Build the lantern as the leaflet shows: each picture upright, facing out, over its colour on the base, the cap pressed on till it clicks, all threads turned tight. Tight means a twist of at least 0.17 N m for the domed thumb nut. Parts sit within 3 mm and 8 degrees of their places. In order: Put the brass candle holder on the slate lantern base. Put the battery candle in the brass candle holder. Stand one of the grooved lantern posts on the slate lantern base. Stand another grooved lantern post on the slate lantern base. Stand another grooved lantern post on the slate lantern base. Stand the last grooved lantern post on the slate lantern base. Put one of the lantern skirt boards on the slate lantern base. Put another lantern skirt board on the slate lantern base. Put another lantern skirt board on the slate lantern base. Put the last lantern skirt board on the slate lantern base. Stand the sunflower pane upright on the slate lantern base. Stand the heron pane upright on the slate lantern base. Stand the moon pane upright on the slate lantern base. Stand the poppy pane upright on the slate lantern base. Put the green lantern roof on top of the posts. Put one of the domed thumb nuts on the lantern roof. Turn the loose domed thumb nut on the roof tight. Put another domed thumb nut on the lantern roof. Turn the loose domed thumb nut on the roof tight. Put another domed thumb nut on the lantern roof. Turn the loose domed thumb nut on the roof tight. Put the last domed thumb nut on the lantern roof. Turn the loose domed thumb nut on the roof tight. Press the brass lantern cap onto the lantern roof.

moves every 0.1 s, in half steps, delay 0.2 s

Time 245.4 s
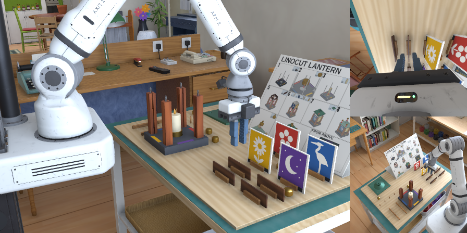C519 R541616507499600501585501553020e488481505

hold
R500500500
hold
R500502500
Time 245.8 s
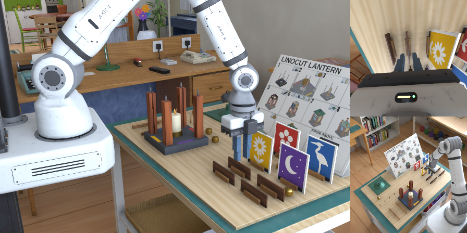C519 R542624505500600500587500549020e493486504

R500516500
R500532500
R500538500
R500534500
R500520500
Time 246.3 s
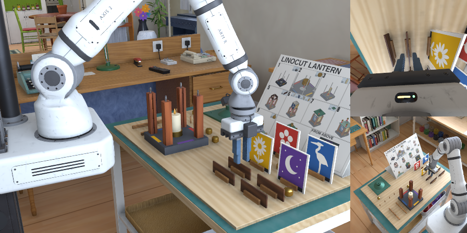C519 R542627505500600500587500549020e495488504

hold
hold
R498500501500500500480
R500500500
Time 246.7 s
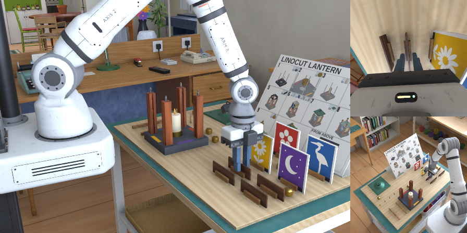C519 R542632505500600500587500549020e498491504

hold
hold
hold
hold
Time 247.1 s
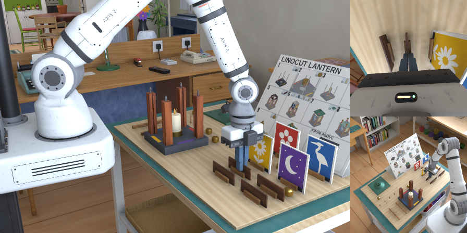C519 R542632505500600500587500549003e498491504

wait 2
R498476501
R495450504
R480418516
R461404531
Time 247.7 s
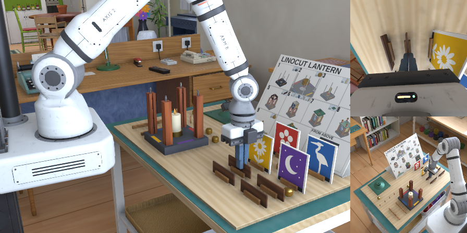C519 R542629505500600500587500549003e497490504

R438406554
R420418572
R416426585501502502500
R422428592
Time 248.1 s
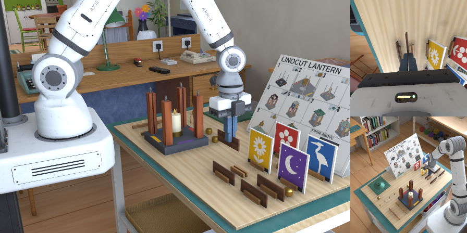C519 R533610513500600500587500549003e482476507

R432430600
R440430608
R451430615
R462432618
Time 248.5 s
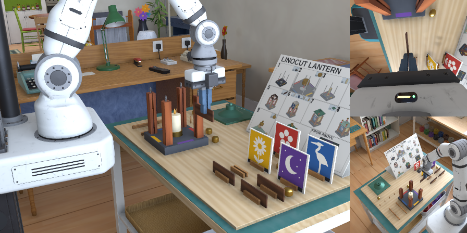C519 R518595532500600500588500548003e463466514

R475434621501502502500
R484440623
R493472616
R498510598
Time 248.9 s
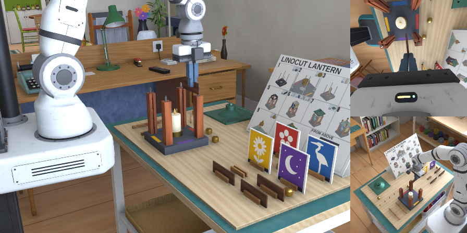C519 R510581556500600499588500547003e451462519

R502540560
R503546524
R499530504
R500510500
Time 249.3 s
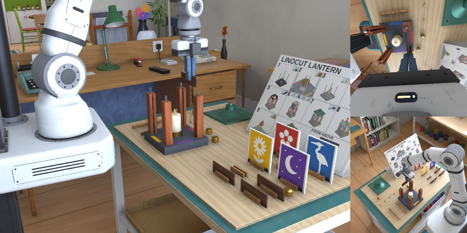C519 R510584573499600499588501547003e453465528

hold
hold
R500510500
R500520500502502499500
R500526500
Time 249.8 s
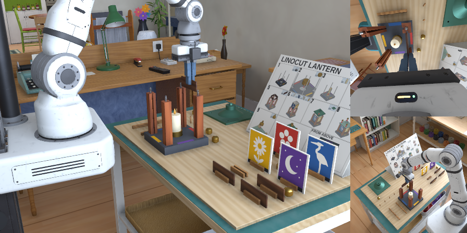C519 R510586573500600500588501547003e455466529

R500530500
R500550500
R500570500
R500586500
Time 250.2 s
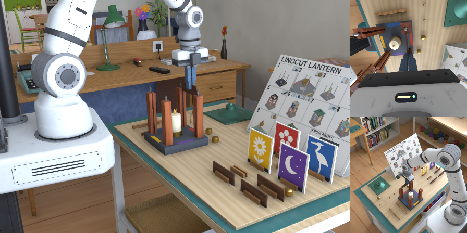C519 R510591573500600501589500546003e458467531

R500592500
R500594500
R500586500
R500566500
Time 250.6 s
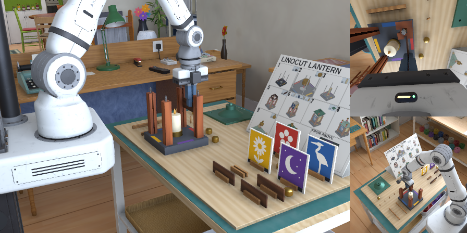C519 R510608573500600500589500546003e467474538

R500544500
R500526500
R500518500
hold
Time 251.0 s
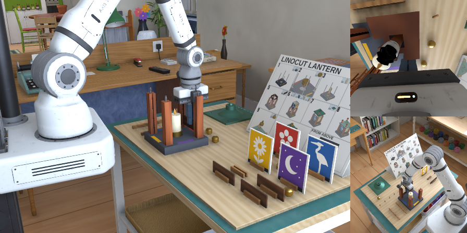C519 R510622573500600500589500547003e475482545

hold
hold
R499500498500500500512
hold
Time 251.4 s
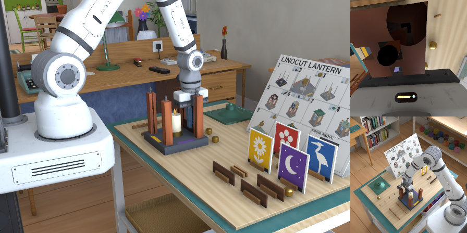C519 R510625573500600501588500547003e476483546

hold
hold
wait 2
R500478500
R500452500
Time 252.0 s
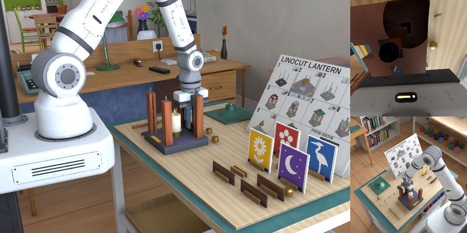C519 R510625573500600501588500547015e476483546

R500416500
R498392501
R500374500
R501368496
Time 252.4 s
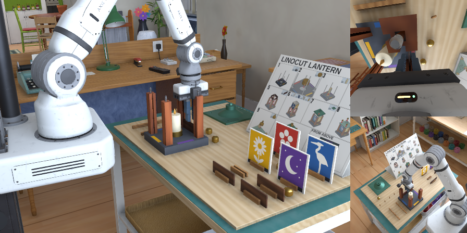C519 R510616573500600501588500547015e471478542

R506376478
R512396453498500501505
R523450417498498501500
R530504390
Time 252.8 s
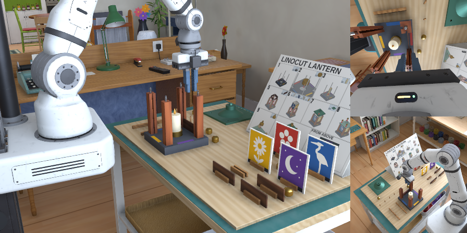C519 R510590571500600501588500547015e457466530

R534538376
R536546374
R534552376500498500500
R535556378
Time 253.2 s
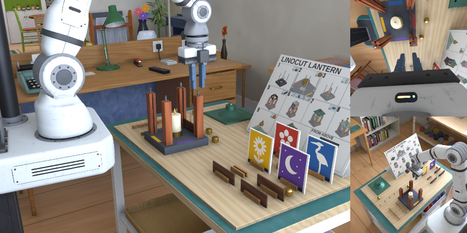C519 R516586551500600500588500547020e455464520

R533562379
R534564381
R532568383498498499500
R531572388
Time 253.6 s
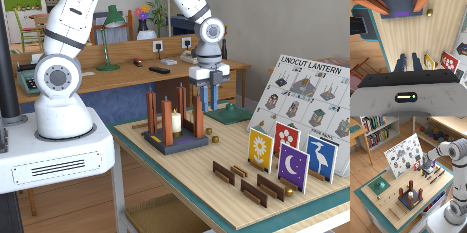C519 R523597526499600501588500548020e465467513

R527580403
R521586426
R511576458
R505558482
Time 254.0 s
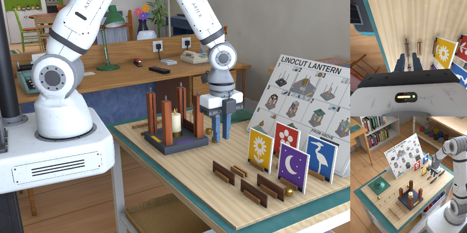C519 R529613502499600501587500549020e483477501

R501530496
hold
hold
R500500500
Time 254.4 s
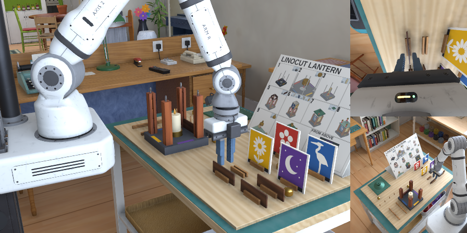C519 R530623498500600500587500549020e488481500

R500504500
R502516499
R502530499
R502538499
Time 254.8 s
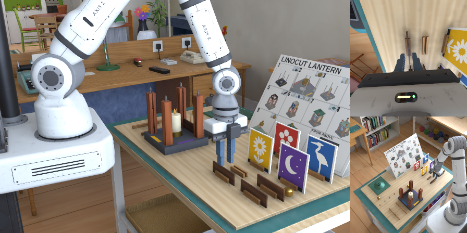C519 R530624498500600500587500549020e489482500

R500536500
R498522501
hold
hold
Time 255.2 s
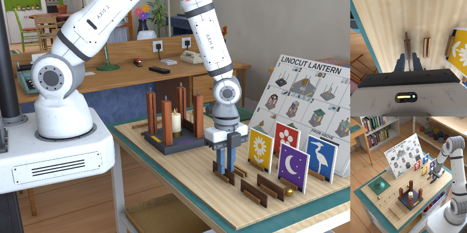C519 R530631498500600500587500549020e494487500

R500498500500500500480
hold
hold
hold
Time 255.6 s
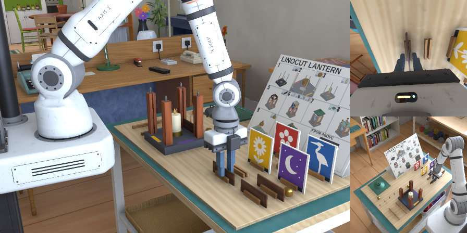C519 R530631498500600500587500549015e494487500

hold
hold
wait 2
R500480500
R499456502
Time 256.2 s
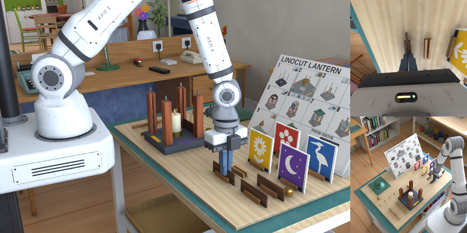C519 R530631498500600500587500549003e494487500

R491426511
R482406524
R468398542
R452400561
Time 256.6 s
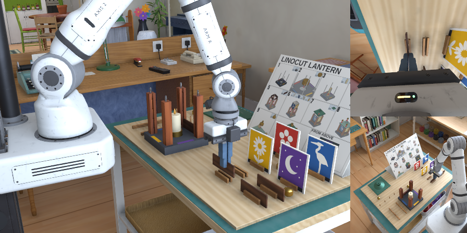C519 R529621500500600500587500549003e484477502

R445408573
R443414578501502502500
R439420581
R436424584
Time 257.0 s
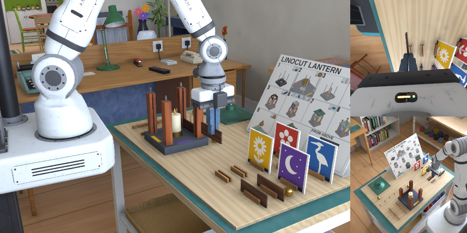C519 R521603510500600500587500549003e468468507

R433428587
R431434589
R430442594
R429450596501502502500
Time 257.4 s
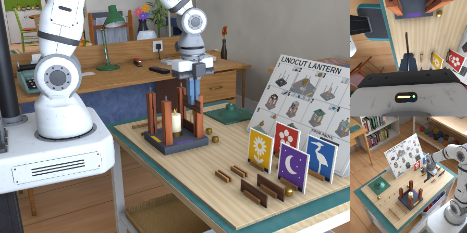C519 R507585529500600499588500548003e442459510

R428460599
R428474599
R441512580
R458550559
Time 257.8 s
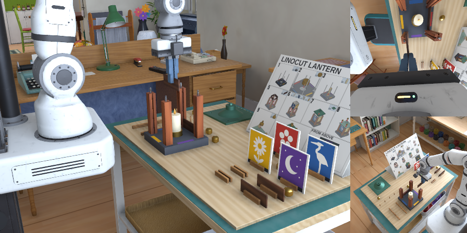C519 R494576546500600499588501547003e433458510

R480564532
R493552512
R498528501
hold
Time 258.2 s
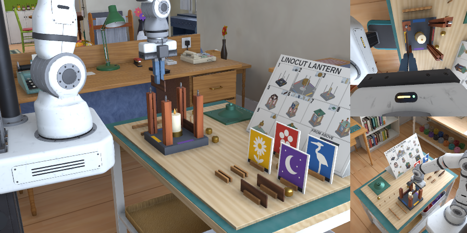C519 R484583559499600499588501547003e436458515

R500500500
hold
R500500500
R500508500502502499500
R500518500
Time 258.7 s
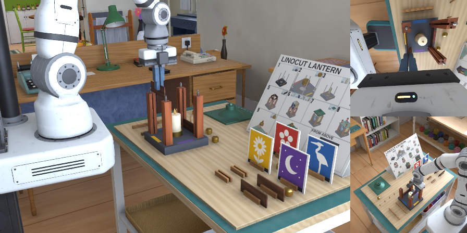C519 R484586559499600499588501547003e438459517

R500526500
R500534500
R501552502
R500570500
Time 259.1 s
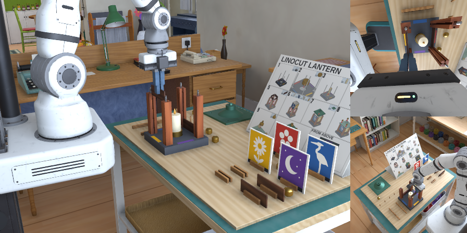C519 R484591559500600500589500547003e441460520

R500586500
R500592500
R500592500
R500584500
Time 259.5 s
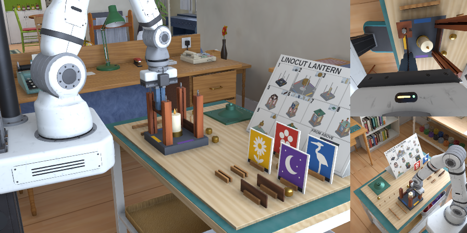C519 R484606559499600500589500547003e450464528

R500564500
R500544500
R500526500
R500518500
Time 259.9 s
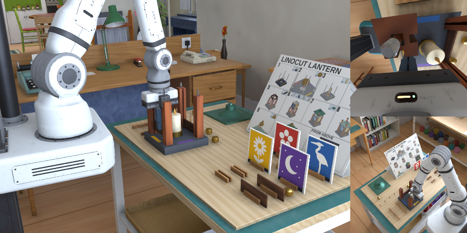C519 R484621559499600500588500547003e463473540

hold
hold
R500500500
hold
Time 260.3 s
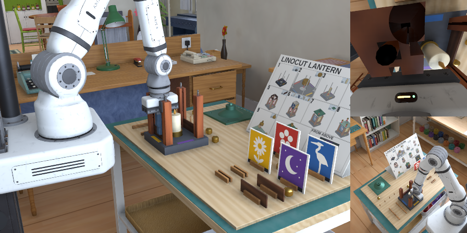C519 R484624559500600500588500547003e467476543

R500500500500500500512
hold
hold
hold
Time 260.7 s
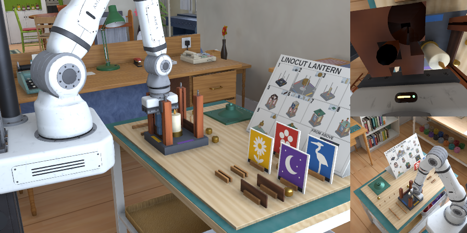C519 R484625559500600500588500547007e467476543

hold
hold
R500478500
R500452500
R499418498
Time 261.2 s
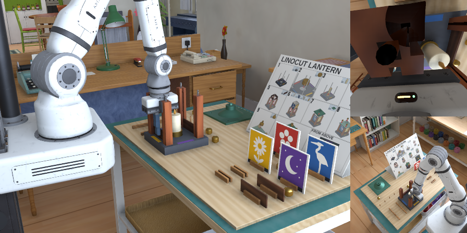C519 R484624559500600500588500547015e467476543

R498392499
R499374498
R501370496
R513378480
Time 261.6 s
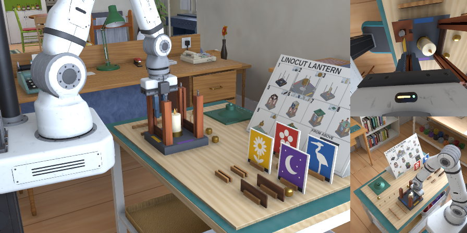C519 R484606559500600501588500547015e455466532

R528398459498500501505
R551452428
R568504407
R577536394500498500500
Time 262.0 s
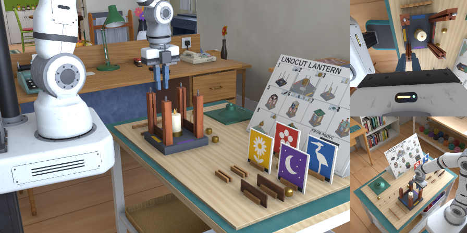C519 R488583553500600500588500547015e437459515

R578542391
R574542391
R574544391
R576544390
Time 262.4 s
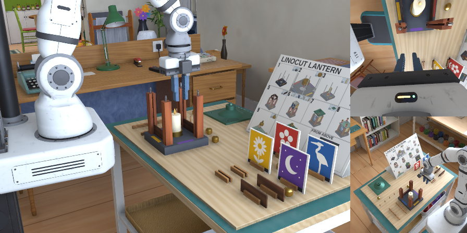C519 R504590530499600501588500547020e448460511

R576544390
R576542390498498499500
R576544390
R576544390
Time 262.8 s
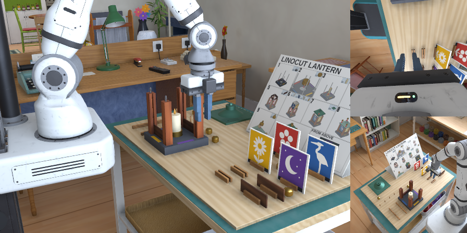C519 R518598511499600501588500548020e460464507

R576544390
R576542392
R572546393498498501500
R563560406
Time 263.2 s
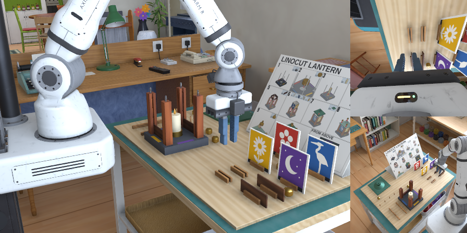C519 R533606489499600501588500548020e476472497

R552570424
R531566454
R513554480
R503532495
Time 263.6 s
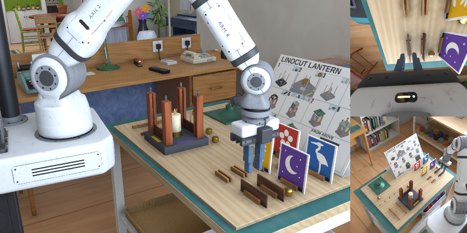C519 R545618471499600501587501549020e489484486

hold
hold
hold
R500516500
R500532500
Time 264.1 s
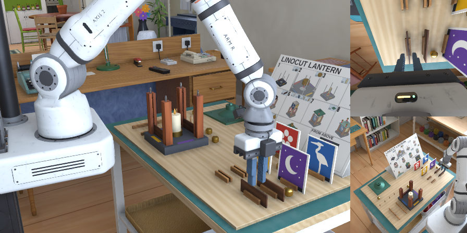C519 R546623470499600500587501549020e494489484

R500540500
R502536499
R500522500
hold
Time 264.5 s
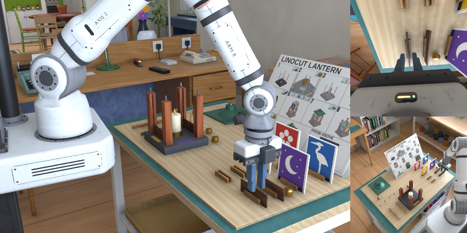C519 R546629470499600500587501549020e497492483

hold
R500500500499500498480
R500500500
hold
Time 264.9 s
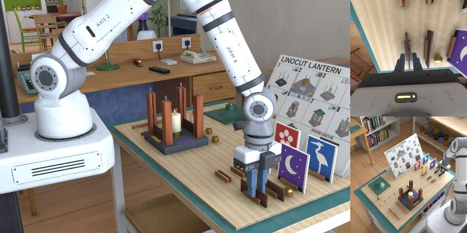C519 R546631470499600500587500549020e498494483

hold
hold
hold
hold
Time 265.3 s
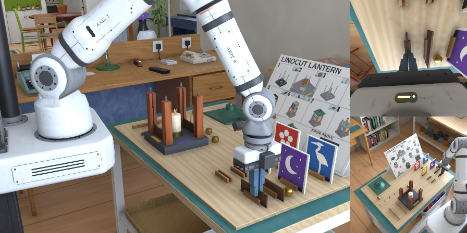C519 R546631470500600500587500549003e498494483

hold
R500476500
R497450505500504500500
R486420525500514500500
R472408549501526502500
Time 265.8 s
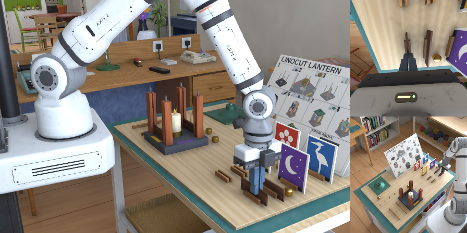C519 R546629470500600500587500549003e497493483

R457412578501540502500
R445428600501552502500
R440438612500560500500
R438442614500562500500
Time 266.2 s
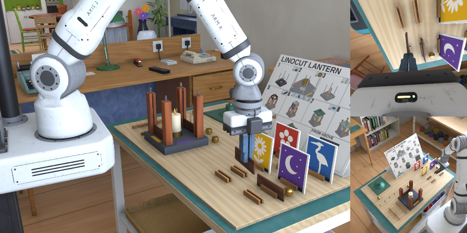C519 R540611482500600500596500528003e486480491

R438442613502562501500
R438442613502560501500
R438442614502560501500
R438442614501562502500
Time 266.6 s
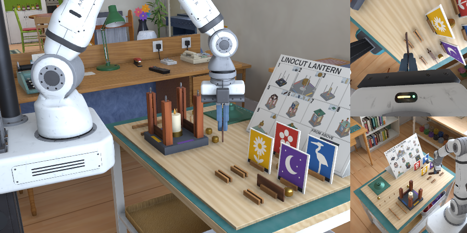C519 R525597508500600499598500480003e466467505

R438440614501562502500
R438440614502562501500
R438442614502560499500
R440448612502560501500
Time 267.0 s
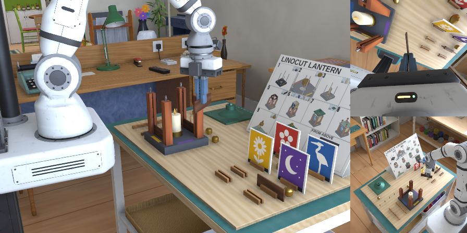C519 R514587528500600499583500444003e454462511

R445478602501554502500
R455514587501546502500
R474540555502528501500
R492546523502512501500
